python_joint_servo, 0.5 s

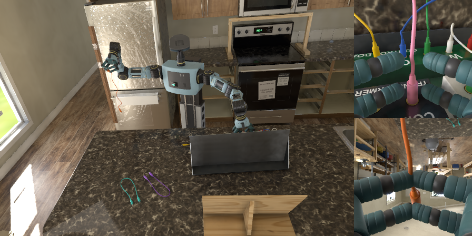R joints 79 68 -17 104 -95 99 103, 479 -364 485, 79 22 -58, -26 96 0, 0, tips 19 -4 108, 19 5 108, -19 4 105, -19 -6 105. L joints 82 61 -61 47 60 -106 -85, 481 613 171, -11 18 -98, -41 89 21, 16, tips 19 16 109, 19 -15 108, -19 -17 108, -19 17 108. Torso joints 764. Base. Camera 1768 863 1146, -74 -41 -54, -43 90 -8
right.servo_j([1.375, 1.191, -0.297, 1.816, -1.665, 1.727, 1.801])
right.gripper.move(0.000)
right.move_thumb(0.019, -0.004, 0.108)
right.move_index(0.019, 0.005, 0.108)
right.move_middle(-0.019, 0.004, 0.105)
right.move_ring(-0.019, -0.006, 0.105)
left.servo_j([1.428, 1.062, -1.069, 0.823, 1.048, -1.843, -1.483])
left.gripper.move(0.016)
left.move_thumb(0.019, 0.016, 0.109)
left.move_index(0.019, -0.015, 0.108)
left.move_middle(-0.019, -0.017, 0.108)
left.move_ring(-0.019, 0.017, 0.108)
torso.move(0.764)
base.move(0.000, 0.000, 0.000)

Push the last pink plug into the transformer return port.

right.servo_j([1.376, 1.191, -0.298, 1.817, -1.665, 1.728, 1.802])
right.gripper.move(0.001)
right.move_thumb(0.019, 0.008, 0.097)
right.move_index(0.019, -0.013, 0.090)
right.move_middle(-0.019, -0.009, 0.093)
right.move_ring(-0.019, 0.008, 0.093)
left.servo_j([1.427, 1.061, -1.069, 0.822, 1.049, -1.843, -1.482])
left.gripper.move(0.036)
left.move_thumb(0.019, 0.027, 0.111)
left.move_index(0.019, -0.026, 0.110)
left.move_middle(-0.019, -0.027, 0.111)
left.move_ring(-0.019, 0.027, 0.111)
